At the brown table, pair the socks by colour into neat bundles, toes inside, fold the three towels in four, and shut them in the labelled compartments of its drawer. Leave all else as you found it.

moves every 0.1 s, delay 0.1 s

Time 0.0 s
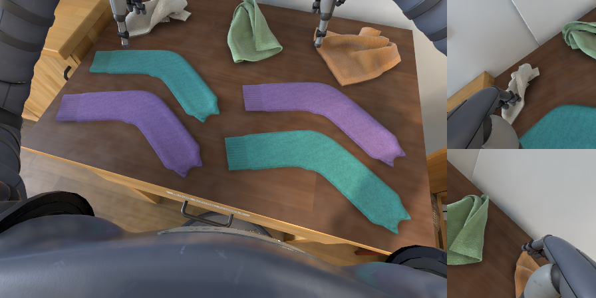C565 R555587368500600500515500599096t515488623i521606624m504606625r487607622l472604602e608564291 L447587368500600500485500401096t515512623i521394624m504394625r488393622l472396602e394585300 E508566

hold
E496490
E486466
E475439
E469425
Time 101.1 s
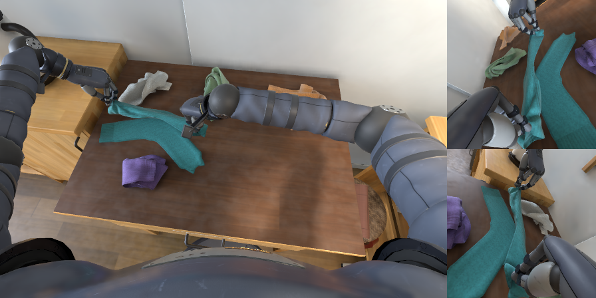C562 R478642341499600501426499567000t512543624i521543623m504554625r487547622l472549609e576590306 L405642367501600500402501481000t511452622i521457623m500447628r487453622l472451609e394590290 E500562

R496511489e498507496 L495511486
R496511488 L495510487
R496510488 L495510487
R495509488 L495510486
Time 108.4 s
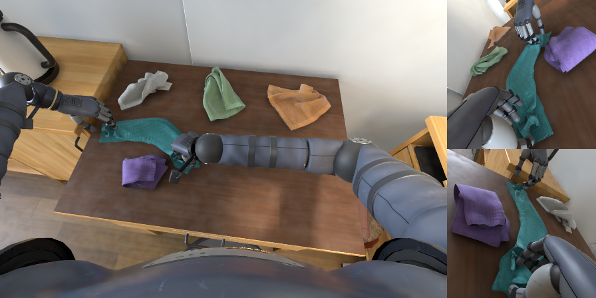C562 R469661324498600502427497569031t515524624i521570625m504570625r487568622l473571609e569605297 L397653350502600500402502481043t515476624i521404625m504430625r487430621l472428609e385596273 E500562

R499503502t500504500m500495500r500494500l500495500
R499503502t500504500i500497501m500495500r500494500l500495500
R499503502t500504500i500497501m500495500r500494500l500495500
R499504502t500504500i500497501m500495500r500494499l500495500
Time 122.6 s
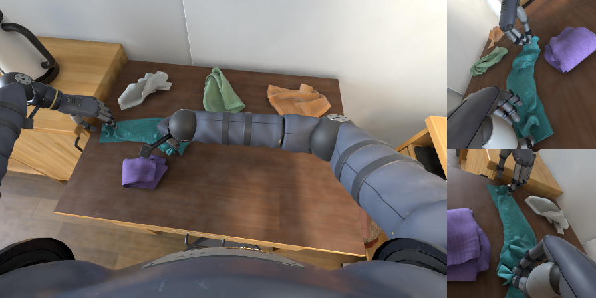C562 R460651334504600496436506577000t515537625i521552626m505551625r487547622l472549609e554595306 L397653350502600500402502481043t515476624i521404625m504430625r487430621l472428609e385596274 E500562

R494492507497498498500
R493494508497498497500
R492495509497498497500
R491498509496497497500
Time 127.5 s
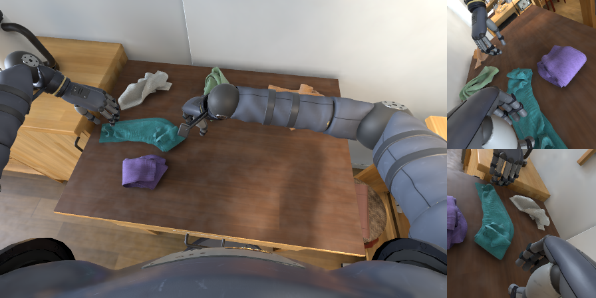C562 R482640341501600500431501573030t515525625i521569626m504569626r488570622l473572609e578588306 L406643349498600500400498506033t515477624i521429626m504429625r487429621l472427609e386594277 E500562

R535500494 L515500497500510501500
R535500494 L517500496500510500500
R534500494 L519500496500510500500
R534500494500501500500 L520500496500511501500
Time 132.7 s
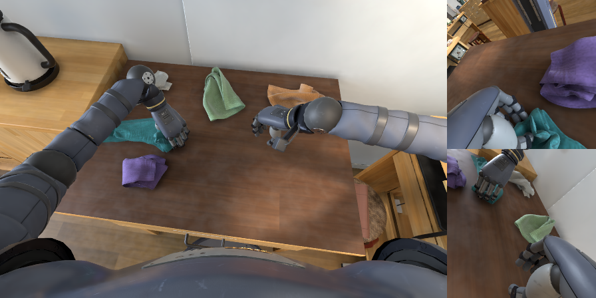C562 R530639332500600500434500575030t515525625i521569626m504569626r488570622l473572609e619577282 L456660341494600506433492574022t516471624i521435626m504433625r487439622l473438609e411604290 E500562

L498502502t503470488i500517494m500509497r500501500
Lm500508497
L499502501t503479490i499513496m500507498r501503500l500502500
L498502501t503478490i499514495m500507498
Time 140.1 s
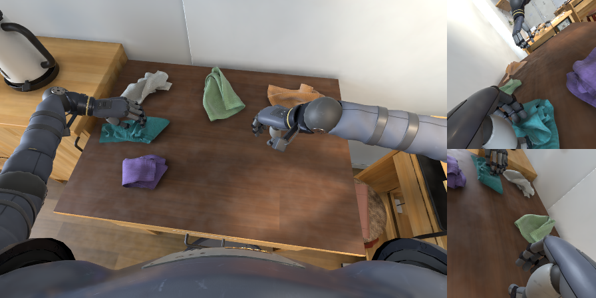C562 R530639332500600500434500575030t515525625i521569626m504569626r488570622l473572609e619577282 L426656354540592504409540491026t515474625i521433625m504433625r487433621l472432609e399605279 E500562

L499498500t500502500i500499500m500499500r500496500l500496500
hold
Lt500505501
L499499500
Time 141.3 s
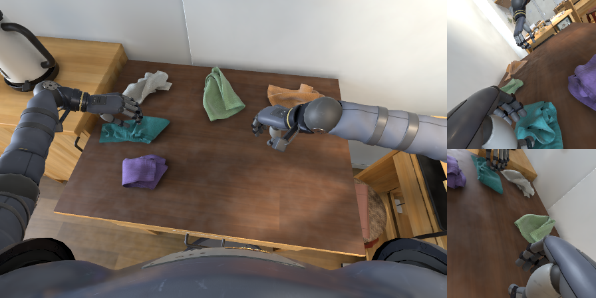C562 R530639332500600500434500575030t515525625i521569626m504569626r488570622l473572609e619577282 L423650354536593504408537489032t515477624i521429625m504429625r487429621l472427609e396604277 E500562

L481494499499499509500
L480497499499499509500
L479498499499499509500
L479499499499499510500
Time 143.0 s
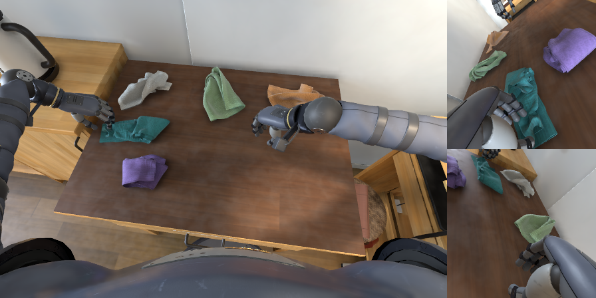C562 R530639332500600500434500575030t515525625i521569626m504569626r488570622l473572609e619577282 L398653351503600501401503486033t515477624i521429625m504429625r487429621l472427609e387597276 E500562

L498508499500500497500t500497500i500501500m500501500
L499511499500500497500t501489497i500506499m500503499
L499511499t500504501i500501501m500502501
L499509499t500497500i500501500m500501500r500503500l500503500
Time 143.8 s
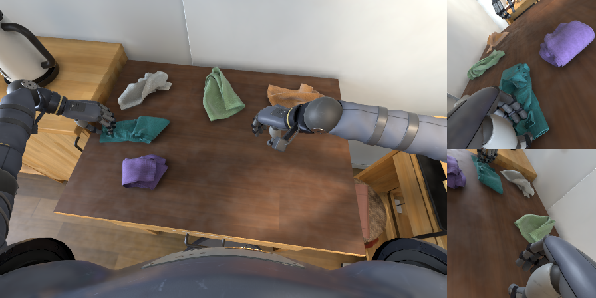C562 R530639332500600500434500575030t515525625i521569626m504569626r488570622l473572609e619577282 L397660351508600501401508486024t515472624i521432626m504432625r488432621l472430609e390598278 E500562

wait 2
L500501500
L500502500
L501502500
L500502500
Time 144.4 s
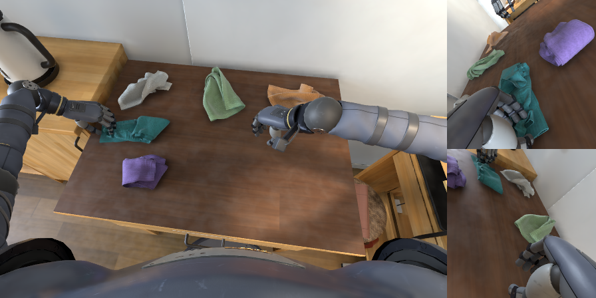C562 R530639332500600500434500575030t515525625i521569626m504569626r488570622l473572609e619577282 L397660351508600501401508486026t515473624i521432626m504432625r487432621l472430609e390598278 E500562

L500502500
L500502500
L500503500i500501500
hold
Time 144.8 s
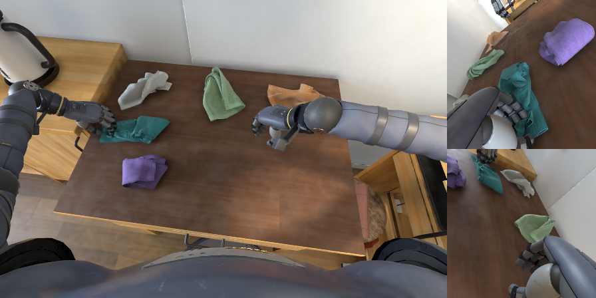C562 R530639332500600500434500575030t515525625i521569626m504569626r488570622l473572609e619577282 L397661351508600501401508486026t515473624i521432626m504433625r487432621l472430609e390598279 E500562

L500503500500500500500
hold
Li501500499
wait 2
Lr500500501
Li500500501
L501503500t500496500i499502500m500504500r500505500l500505500
L502503500i499503500r500506499
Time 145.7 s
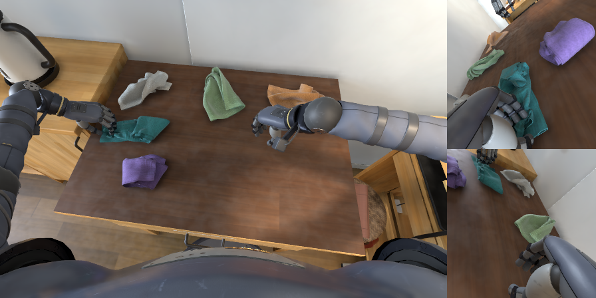C562 R530639332500600500434500575030t515525625i521569626m504569626r488570622l473572609e619577282 L397661351508600501401508486024t515473624i521434625m504434625r487433622l472431609e391598279 E500562

L503503500t500496500i500504500m500504500r500506499l500505500
L503503500t500496500m500504500r500505500l501505500
L503503500i500503500r500504500l501505500
L503504500t500496500i500504500m500503501r500505500l500505500
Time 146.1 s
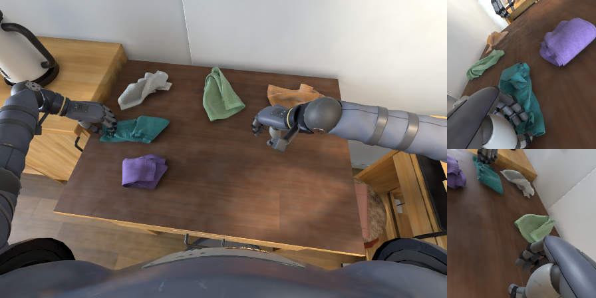C562 R530639332500600500434500575030t515525625i521569626m504569626r488570622l473572609e619577282 L398661352508600501401508486015t515469624i521438625m504439624r487440621l472437609e391598279 E500562

L503504500t500496500m500503501r500505500l500504500
L504504500t500496500i500503501m500503501r500505500l500504500
L504504500t500495500i500503501m500503501r500505500l500504500
L503505500t500494500i500504500m500503501r500505500l500504500
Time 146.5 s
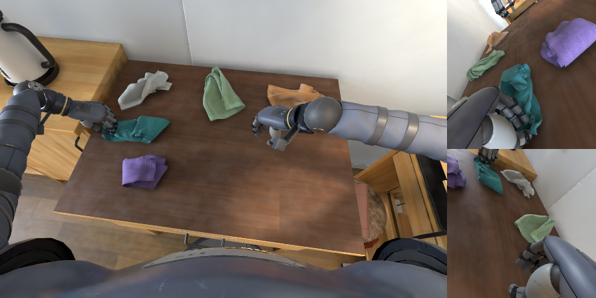C562 R530639332500600500434500575030t515525625i521569626m504569626r488570622l473572609e619577282 L400661352508600501401508486007t515466625i521444625m504445624r487447621l472443609e391599278 E500562

L503505500t500493500i500505500m500503501r500505500l500505500
Lt500497499i500505500m500504501r500504500l500505500
Li500506500m500504501l500505500
Li500506498m500505500
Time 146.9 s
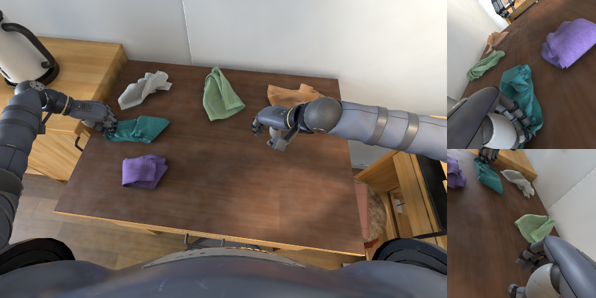C562 R530639332500600500434500575030t515525625i521569626m504569626r488570622l473572609e619577282 L401661352508600502401508486003t514466626i521447626m504448625r487452622l472449609e391599279 E500562

Lt501488497i499504498m500501499
R499500501 L499505499t503474491i499509496m500503497
Lt505463484i498513493m500507496
Lt506460481i498516492m501509496
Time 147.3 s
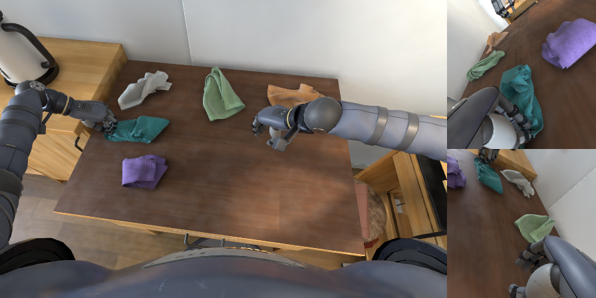C562 R530639332500600500434500575030t515525625i521569626m504569626r488570622l473572609e619577282 L401661352508600501401508486000t514465625i521452625m504449624r487453621l472451609e391599278 E500562

hold
hold
L500505499
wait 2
L501503499
L503499499499500502500
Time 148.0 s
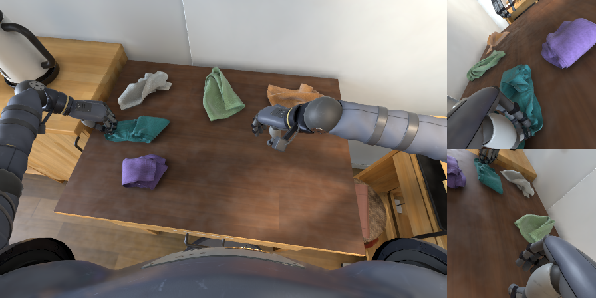C562 R530639332500600500434500575030t515525625i521569626m504569626r488570622l473572609e619577282 L401661352508600502401508486000t514463625i522450626m506449625r487453621l472451609e391599278 E500562

L506495499499500503500m499510495
L507490500499501504500
L508487500499501504500
L509486500499501504500i497519491
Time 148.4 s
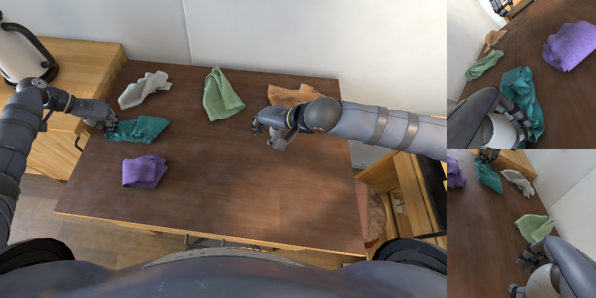C562 R530639332500600500434500575030t515525625i521569626m504569626r488570622l473572609e619577282 L403658352504600500401504487000t514462625i522450626m504449625r487453621l472451609e390599276 E500562

L510487500499501504500
L510488501500501505500t506463482
L511489500500501505500
L511489500499501505500
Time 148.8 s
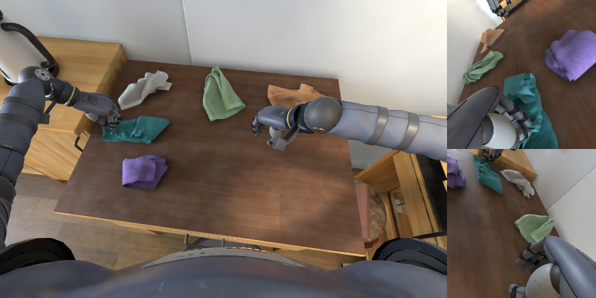C562 R530639332500600500434500575030t515525625i521569626m504569626r488570622l473572609e619577282 L407652352496600500401496488000t513462625i522450626m504449625r487453621l472451609e389599275 E500562

L511489500499502504500
L512489501500502504500
L513490501500502505500
L513490500500502505500
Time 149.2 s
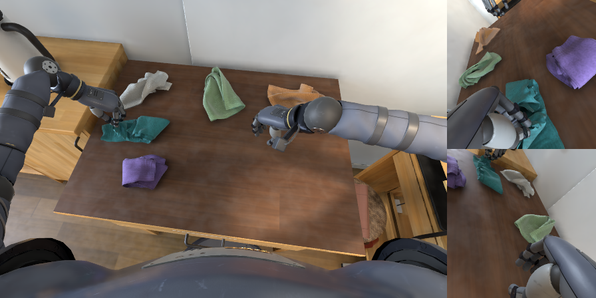C562 R530639332500600500434500575030t515525625i521569626m504569626r488570622l473572609e619577282 L412648352490599499401490491000t513461625i522449626m504449625r487453621l472451609e389598276 E500562

L513491500499503505500
L514493500499503505500
L515496501500503506500
L516498501500504506500
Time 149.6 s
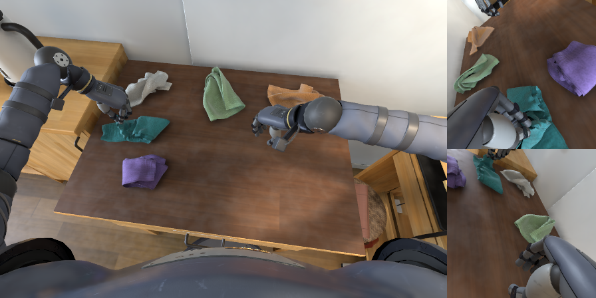C562 R530639332500600500434500575030t515525625i521569626m504569626r488570622l473572609e619577282 L417644352482598499402482495000t513461625i522450626m504449625r487453621l472451609e390597278 E500562

L516500500499504506500
L516502500500504507500
L516504501500504507500
L516505500500504507500
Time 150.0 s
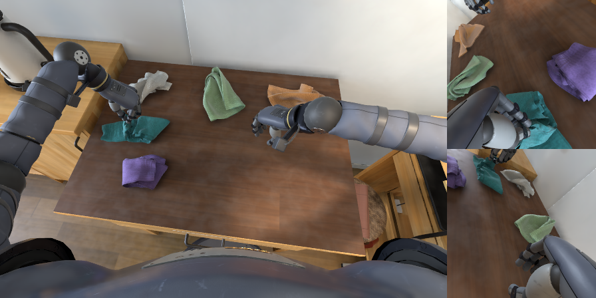C562 R530639332500600500434500575030t515525625i521569626m504569626r488570622l473572609e619577282 L424644352472596500404472501000t513461625i522450626m504449625r487453621l472451609e393598282 E500562

L515506500501504507500
L515506500501505507500
L515507500500505507500
L514508500500505507500m501510495
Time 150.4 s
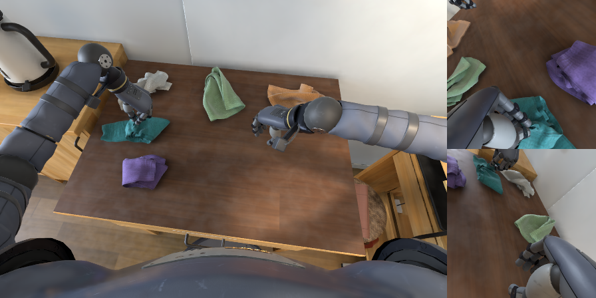C562 R530639332500600500434500575030t515525625i521569626m504569626r488570622l473572609e619577282 L430646353461592503408461507000t513461625i522450626m504449625r487453621l472451609e397599285 E500562

L512510500501504507500
L511512500501504506500
L509512499501504505500
L506510499501503504500
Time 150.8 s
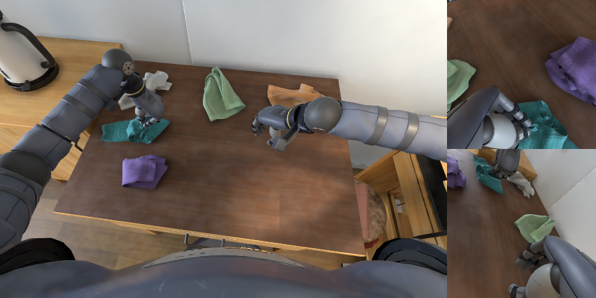C562 R530639332500600500434500575030t515525625i521569626m504569626r488570622l473572609e619577282 L436650353452588506413452513000t513461625i522450626m504449625r487453621l472451609e402600288 E500562

L504508500501502503500
L503506500
L502504500500501501500m501511495
hold
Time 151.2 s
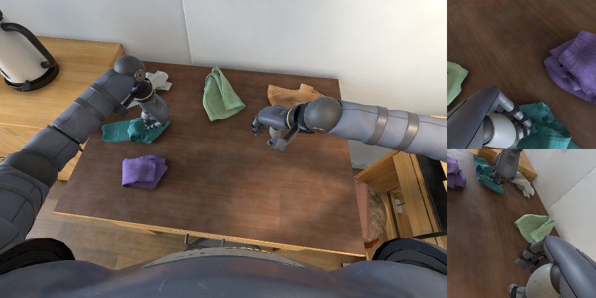C562 R530639332500600500434500575030t515525625i521569626m504569626r488570622l473572609e619577282 L438654353448585509416447515000t513460625i522450626m504449625r487453621l472451609e404601288 E500562

Lt506465482i497520491
hold
hold
Lt507465482m503512494
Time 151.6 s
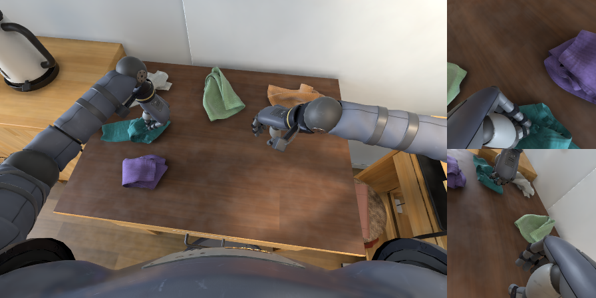C562 R530639332500600500434500575030t515525625i521569626m504569626r488570622l473572609e619577282 L438654353448585509417447516000t512459624i521450625m502449626r487453621l472451609e404601288 E500562

hold
hold
L500499500500500499500t506468484i498517492m498513493r500499500l500499500
Lt504485492i500500499m496506495r500493501l499493501
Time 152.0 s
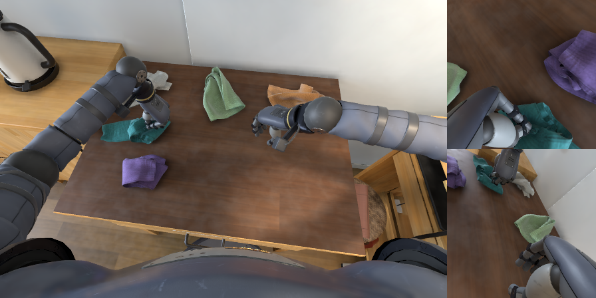C562 R530639332500600500434500575030t515525625i521569626m504569626r488570622l473572609e619577282 L438654353448585509417447516000t514456624i521455624m508446628r487453621l472451609e404601288 E500562

L500499499500500498500t502508500i501486502m496494497r499484501l499487501
L500499500t503519502i501482502m498488498r500482500l500483500
L500499500499500498500t504520502i501483501m500489499l501489500
L501498500499500497500t501513501i500489500l501493499
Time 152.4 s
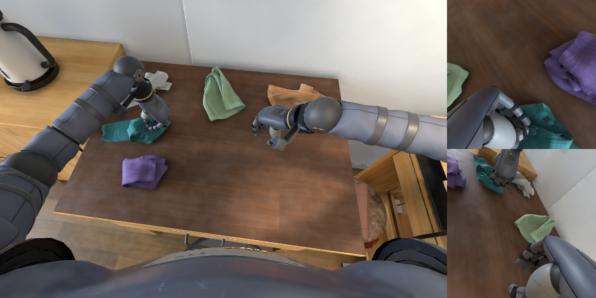C562 R530639332500600500434500575030t515525625i521569626m504569626r488570622l473572609e619577282 L438654353450586509415449516014t515467624i522440626m504437625r487436622l472436610e404601288 E500562

Lt500503500i499495500m500498500l501496500
L500499500500500498500i499498500
Lr500499500
hold
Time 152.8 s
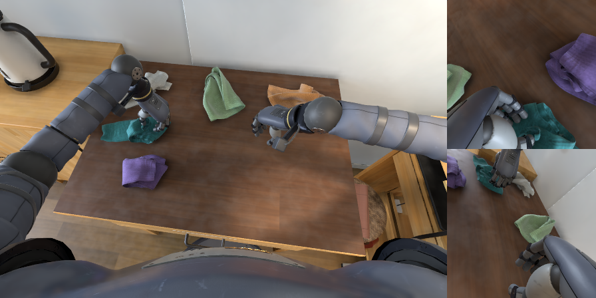C562 R530639332500600500434500575030t515525625i521569626m504569626r488570622l473572609e619577282 L438654353453588509414452516027t515474625i521433626m504432625r487433622l473431610e403601288 E500562

hold
L500494500499499497500t500503500i500497500m500497500r500497500l500497500
L500488500499498495500
L499484500499497492500
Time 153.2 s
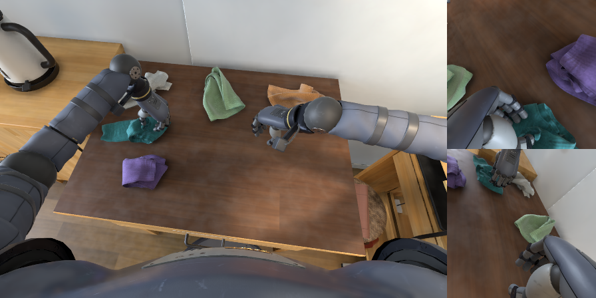C562 R530639332500600500434500575030t515525625i521569626m504569626r488570622l473572609e619577282 L438653353455589508412454516027t515474625i521432625m504432625r487431622l473430610e403601288 E500562

L496482500499496490500i500499500
L488485500499495489500
L480490499499494490500
L477494499499494492500
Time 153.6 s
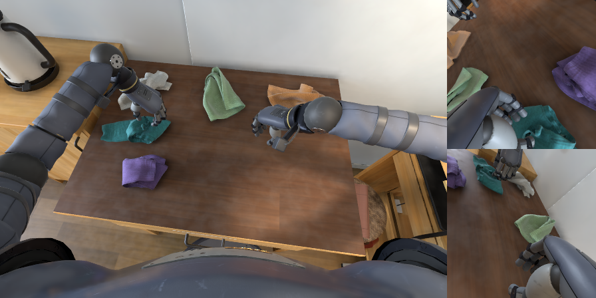C562 R530639332500600500434500575030t515525625i521569626m504569626r488570622l473572609e619577282 L436646353468595504406467511032t515477625i521430625m504429625r487429622l473427610e399600286 E500562

L476496499499495494500
L476498499499496495500
L476498499499495495500
L476498499500495495500
